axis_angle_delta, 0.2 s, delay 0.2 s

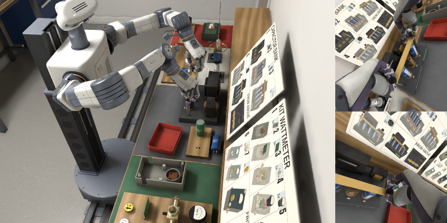R 523 -80 141, -1 0 -100, 97 -26 -1, 15, tips 17 31 125, 24 59 125, 6 63 125, -10 40 61, -21 39 55. L 522 120 142, -1 0 -100, -77 64 1, 16, tips 15 -30 124, 24 -60 125, 6 -62 126, -10 -40 64, -21 -39 58. Base. Camera 673 -1024 986, -18 70 -69, 98 19 -7

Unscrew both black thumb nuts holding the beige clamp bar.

right position: 0.1 0.0 0.0; rotation: 0.00 0.00 1.00 48.8; gripper: 0.0; thumb: 0.0 2.4 -0.9; index: -0.2 -0.9 -0.3; middle: -0.1 -1.1 -0.4; ring: 0.0 0.0 -0.3; little: 0.0 0.0 -0.2
left position: 0.1 0.0 0.1; rotation: 0.00 -0.01 1.00 47.4; gripper: 0.0; thumb: 0.2 -2.1 -0.8; index: -0.2 1.0 -0.4; middle: -0.1 1.4 -0.6; ring: 0.0 0.0 -0.4; little: 0.1 0.0 -0.3
base: 0.0 0.0 0.0
